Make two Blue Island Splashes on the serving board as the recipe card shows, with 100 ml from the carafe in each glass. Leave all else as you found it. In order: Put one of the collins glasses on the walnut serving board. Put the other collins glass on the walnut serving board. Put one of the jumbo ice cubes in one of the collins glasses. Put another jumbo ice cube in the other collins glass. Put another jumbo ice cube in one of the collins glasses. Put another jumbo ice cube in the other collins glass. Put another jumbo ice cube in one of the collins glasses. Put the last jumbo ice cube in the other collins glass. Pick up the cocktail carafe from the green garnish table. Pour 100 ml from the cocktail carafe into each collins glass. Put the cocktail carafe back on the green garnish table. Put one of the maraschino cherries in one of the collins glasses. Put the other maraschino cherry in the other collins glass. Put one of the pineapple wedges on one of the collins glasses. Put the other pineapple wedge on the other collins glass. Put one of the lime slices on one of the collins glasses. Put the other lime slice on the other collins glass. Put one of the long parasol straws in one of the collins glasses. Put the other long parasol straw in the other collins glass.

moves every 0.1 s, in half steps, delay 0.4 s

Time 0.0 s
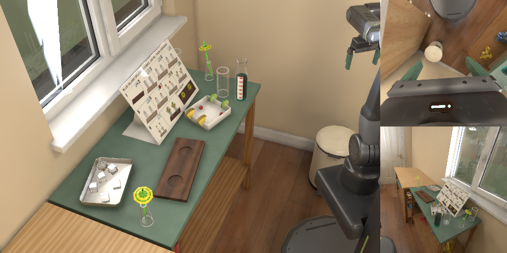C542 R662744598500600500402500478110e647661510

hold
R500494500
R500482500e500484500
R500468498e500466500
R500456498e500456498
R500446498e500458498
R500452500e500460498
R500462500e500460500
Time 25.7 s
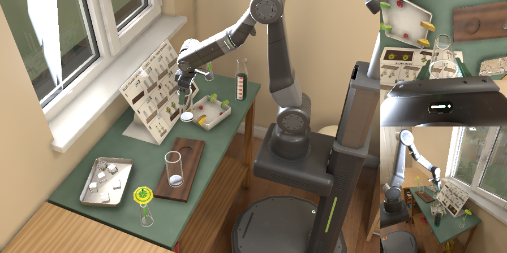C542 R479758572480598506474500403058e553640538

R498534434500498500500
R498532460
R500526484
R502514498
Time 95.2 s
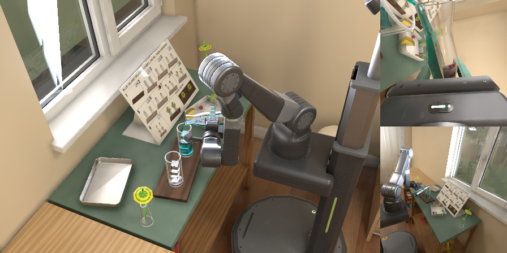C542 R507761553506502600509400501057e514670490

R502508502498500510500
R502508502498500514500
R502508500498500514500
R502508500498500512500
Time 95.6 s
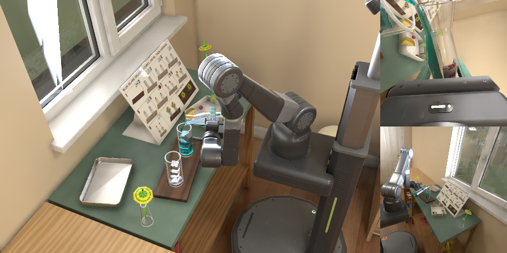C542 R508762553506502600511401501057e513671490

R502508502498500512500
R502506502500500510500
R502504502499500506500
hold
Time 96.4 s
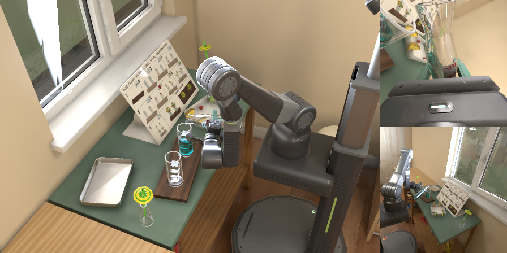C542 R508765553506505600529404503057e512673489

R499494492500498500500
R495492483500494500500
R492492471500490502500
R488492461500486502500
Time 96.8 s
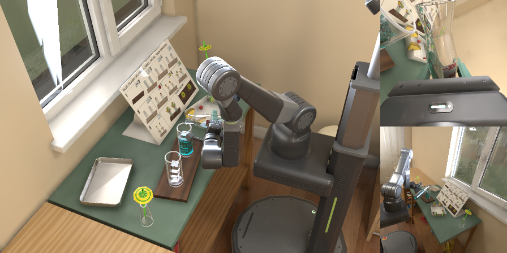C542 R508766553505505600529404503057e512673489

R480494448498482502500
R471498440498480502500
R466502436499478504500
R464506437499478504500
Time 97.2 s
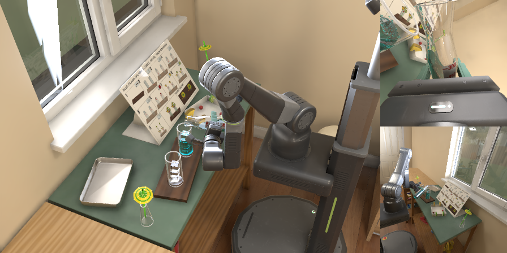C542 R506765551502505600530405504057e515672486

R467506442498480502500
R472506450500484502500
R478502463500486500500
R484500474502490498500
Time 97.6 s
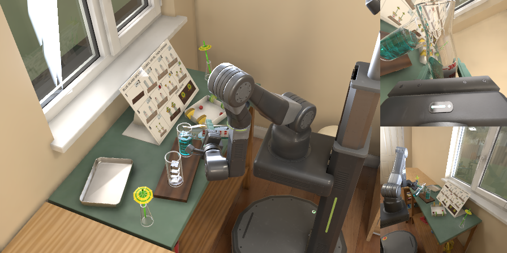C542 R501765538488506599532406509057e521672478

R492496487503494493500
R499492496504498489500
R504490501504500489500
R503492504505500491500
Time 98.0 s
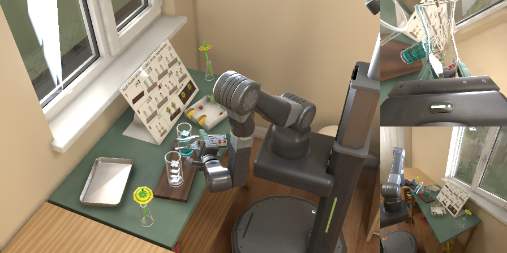C542 R493766525473506596532406515057e524673472

hold
R502496502502500498500
hold
hold
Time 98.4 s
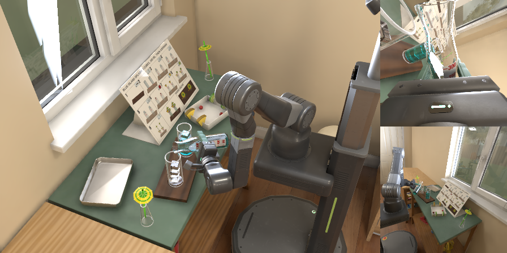C542 R492765523471505596526404513057e525673472

hold
hold
hold
R500496502503500493500
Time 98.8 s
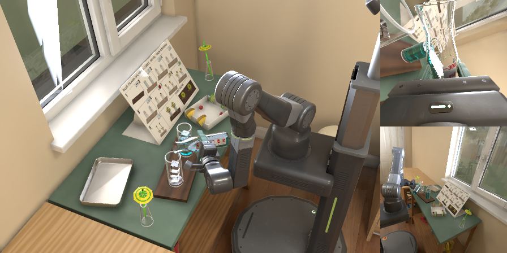C542 R492765523471505596524404512057e525673472

R500492502504500489500
R502490502506500487500
R502488502508500487500
R500486502506500487500
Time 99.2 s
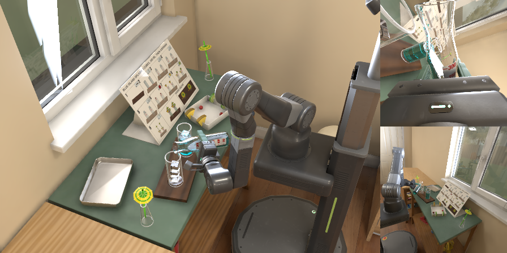C542 R492765523471505596524404512057e525673472

R500486502506500487500
R502490502505500491500
R502494500503500495500
R500494500501500496500
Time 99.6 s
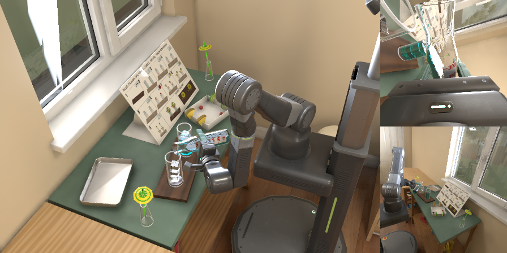C542 R492763523472503596515401507057e525673472

R500494502501500496500
R502496502501500496500
R502496502
R500494502501500496500
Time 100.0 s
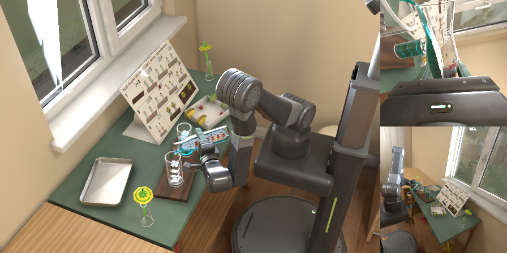C542 R492761523472501596509400504057e526672473

R500494502503500495500
R500494502
R500494500501500496500
R502494502501500496500
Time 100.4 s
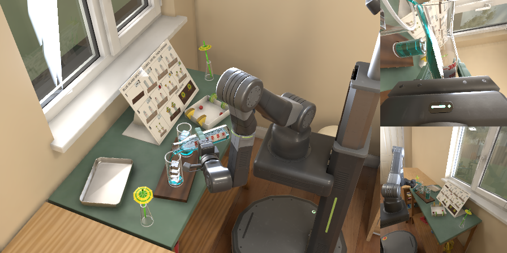C542 R492761523472501596506400503057e526671473

R502496502501500496500
R500496502501500496500
R500494500501500496500
R502494500502500498500
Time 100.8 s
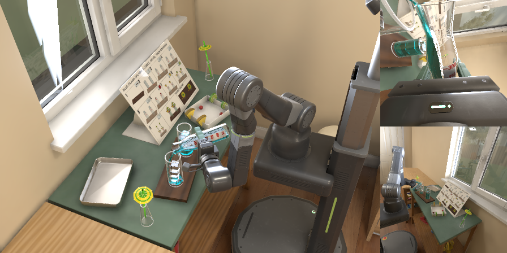C542 R492760523472501596503400502057e526671474

R502494502504500497500
R500494502503500495500
R500494502501500496500
hold
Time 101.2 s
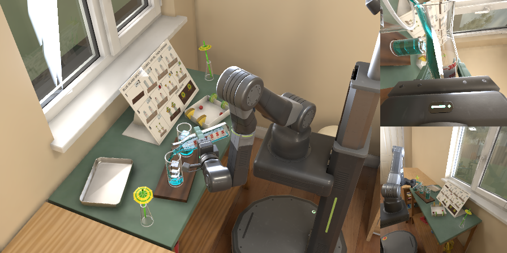C542 R492759523472501596501400501057e526671474

hold
hold
hold
hold
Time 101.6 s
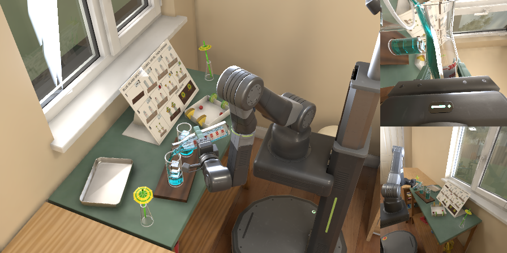C542 R492758523472500596498400499057e526670474

hold
hold
hold
hold
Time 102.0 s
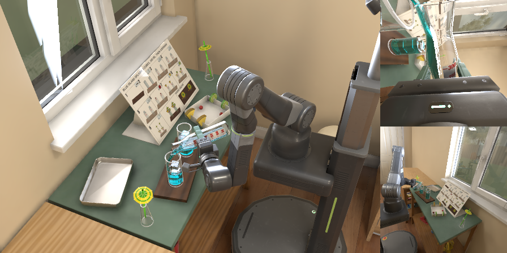C542 R492758523472500596498400499057e526670474

hold
R502500502500500502500
R502502502499500504500
R502506502495500507500
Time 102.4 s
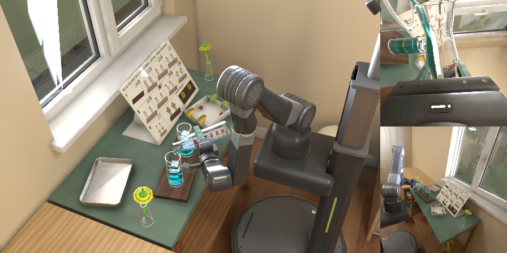C542 R492758523472500596498400499057e526670474

R502508502495500509500
R503510504494500511500
R503512504494500513500
R504510501494500513500
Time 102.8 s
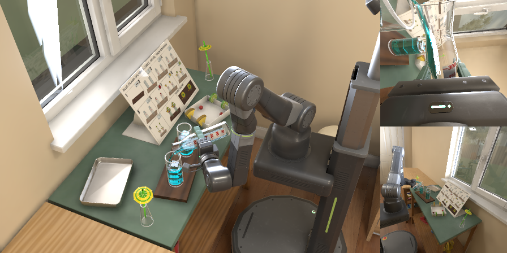C542 R492759523472499596500400499057e526671474

R502508502494500511500
R502506502495500509500
R502504502497500505500
R502502502498500502500
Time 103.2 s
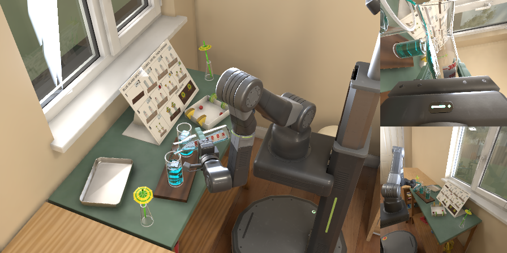C542 R492761523472501596509400504056e526672473

hold
R500498502
hold
hold
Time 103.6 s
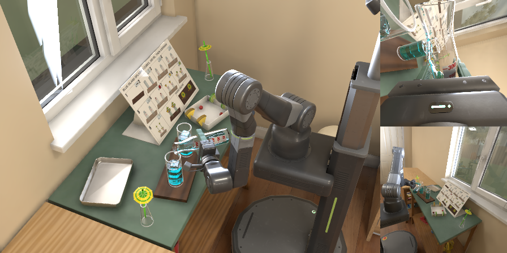C542 R492763523472503596516402508056e525673472

hold
hold
R503502495497500507500
R505508491494500513500
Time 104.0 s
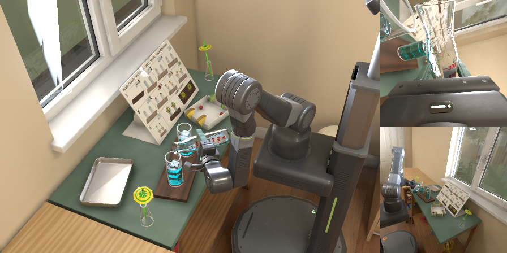C542 R492763523472503596516402508056e525673472

R506512487489500520500
R506514483486500526500
R509514478486500530500
R510512474486500530500
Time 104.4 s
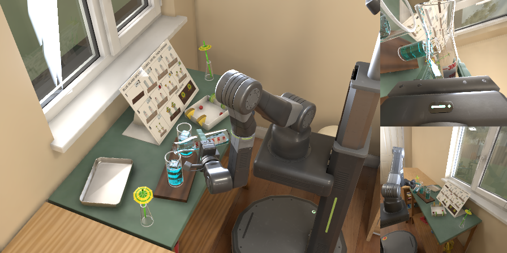C542 R493764523472504596519402509056e525673472

R512506470484500529500
R513502468484500529500
R515500465484500531500
R515498465486500528500
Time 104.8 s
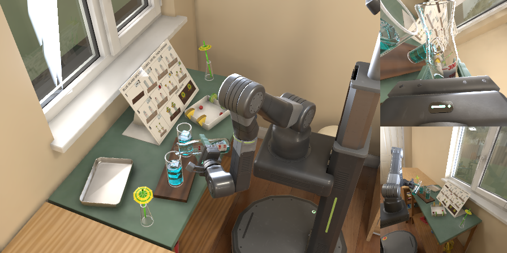C542 R493767520471507595534408517056e527674469

R510498472489500522500
R507498481494500513500
R505498491497500507500
hold
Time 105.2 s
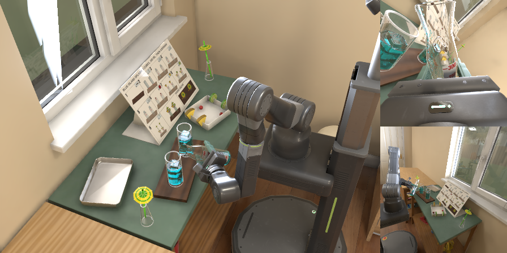C542 R496768511468511594557423529056e533673465

R500498502
R500498502500500500500
hold
hold
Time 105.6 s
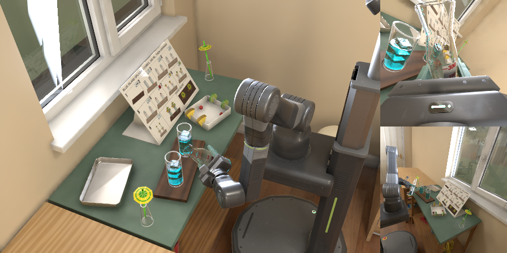C542 R498768506467513593566432533056e537673463

hold
hold
hold
hold
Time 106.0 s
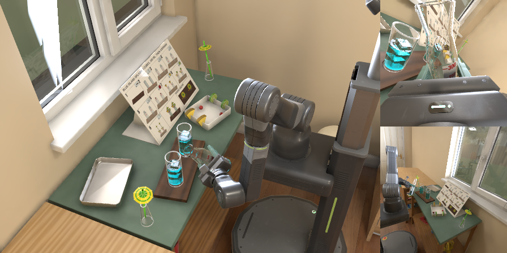C542 R498768506467513593566433533056e537673463

hold
hold
R506498515500504502500
R513498534501508506500
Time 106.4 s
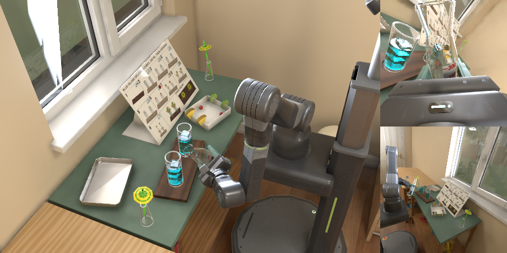C542 R498768506467513593566433533056e537673463

R521496560501512508500
R530496578501518510500
R536496594502522514500
R540496601502524516500
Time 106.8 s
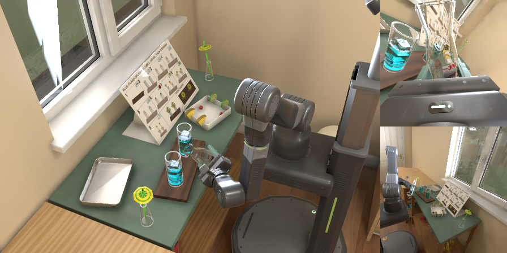C542 R499768507468512594567433532056e536673463

R542496603502524514500
R544496603502524514500
R544496603502524516500
R546496602502524516500
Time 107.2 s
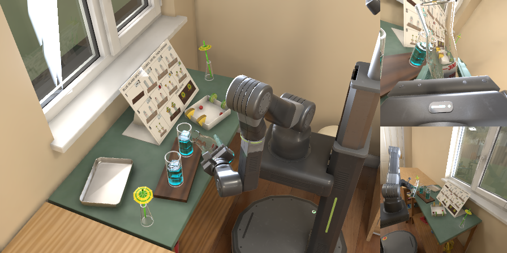C542 R505768524479509597576439522056e530673467

R548498602502526516500
R548498602502526516500
R547498600502526516500
R549496600502526516500
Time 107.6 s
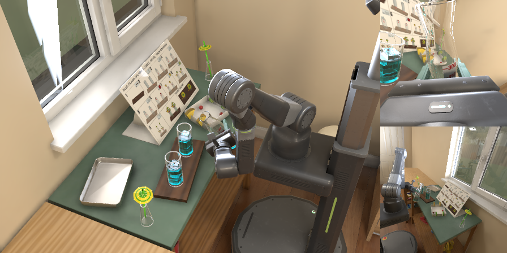C542 R514767546496506600586449507056e519674477

R551498599502526516500
R551500599502524516500
R551500597503524518500
R551502597503526518500
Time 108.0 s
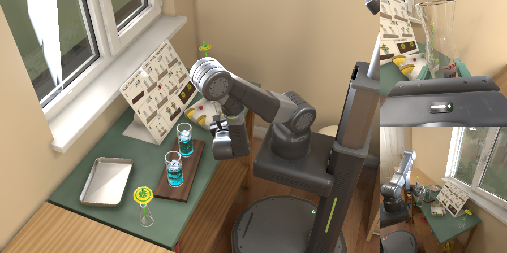C542 R523767566512504599591459491056e505676497

R549504598503528518500
R545504598503528518500
R539506599503526520500
R531508600503526520500
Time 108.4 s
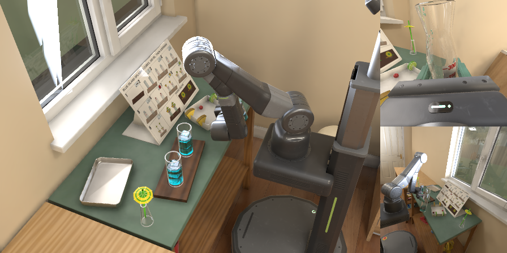C542 R535767590533505594591473470056e498676529

R523510600503528518500
R517512597503526518500
R510512579502520516500
R507514560502514512500
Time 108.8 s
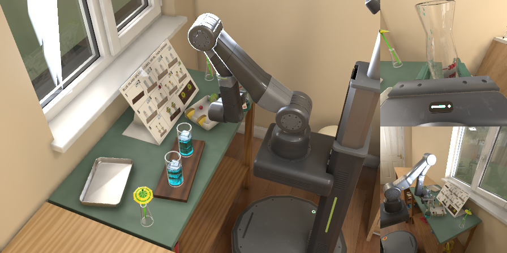C542 R544769612551509585585486450056e506673563

R503518534501508506500
R500522516501504504500
R499524504
R500520500
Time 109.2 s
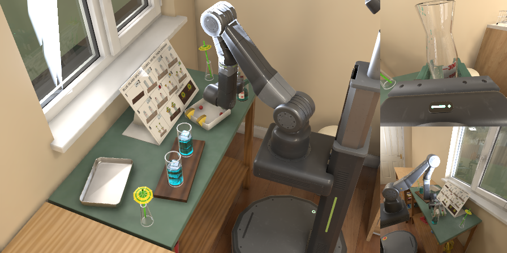C542 R549772632565515574575497434056e518673581

R500510498
hold
hold
R500502498500500500529
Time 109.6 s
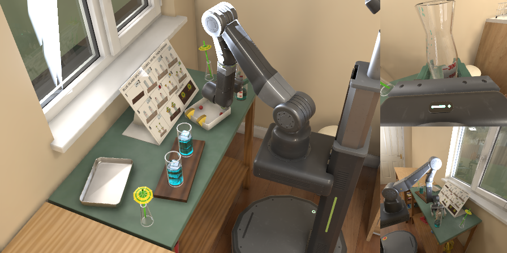C542 R549777637568517571572500431056e518677587

R500500498
hold
hold
hold
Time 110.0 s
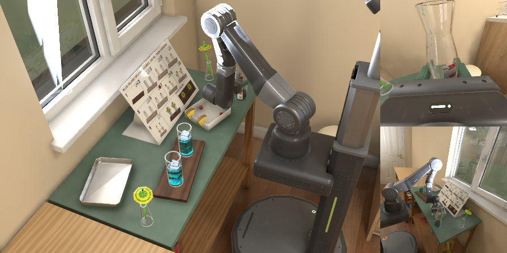C542 R549778637568517571572500431056e517679587

hold
hold
hold
hold
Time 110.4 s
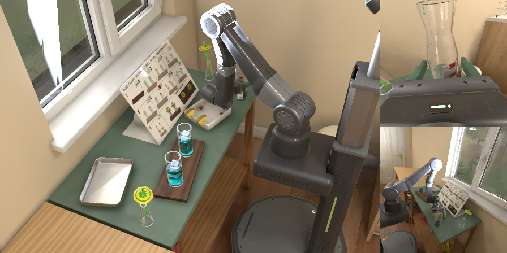C542 R549778637568517571572500431085e517679587

hold
R501498496
hold
hold
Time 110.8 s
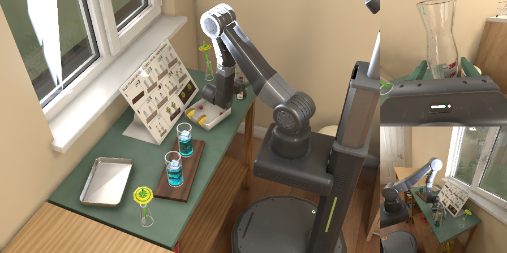C542 R549778637568517571572500431085e517679587

hold
R490494485
R475492471
R461488457
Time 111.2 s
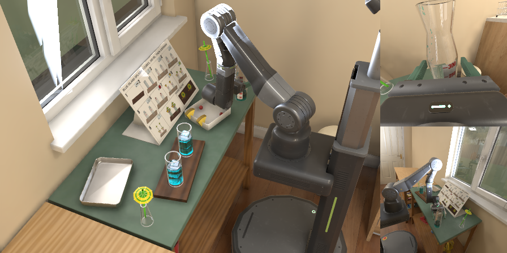C542 R549778637568517571572500431085e517679587

R454486450500502502500
R457490454499506506500
R462496463498512514500
R470500474499518522500
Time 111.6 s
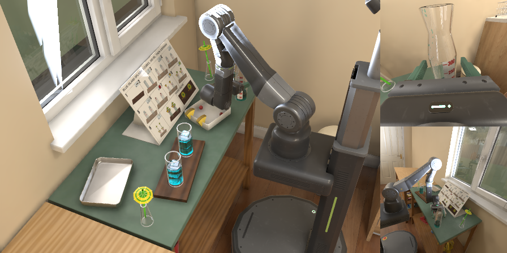C542 R547778635568517571572500431085e514678583

R475504484500522526494
R478506489498524529500
R478506491498524529488
R478506491500524528500
